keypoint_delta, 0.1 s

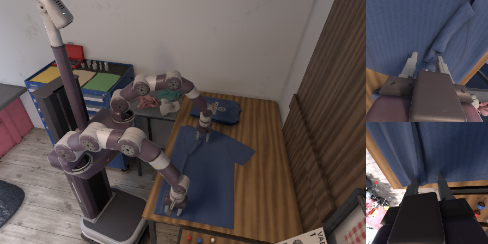R -17 1034 588, -15 99 3, 97 16 -18, 50. L 156 1015 1073, -3 100 1, -98 -3 19, 50. Base. Camera 1865, 2 64 77, 100 -3 0

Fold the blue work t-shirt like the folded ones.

R512496499516507495517498495 L499487500505502500506499500
